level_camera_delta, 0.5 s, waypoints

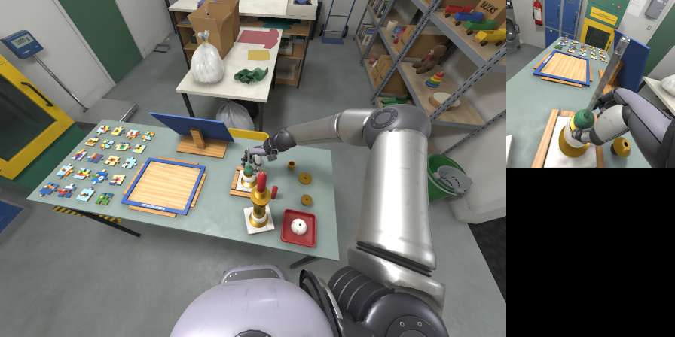R -18 565 371, -27 87 -41, -82 1 58, 24, tips 12 12 105, 12 61 106, 5 37 56, -8 36 49. Base. Head -5 57. Camera 680, 0 84 55, 100 0 0

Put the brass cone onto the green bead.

R522487533500504500526t500485500i501521500m500500505r500498506 B500500500 E501499
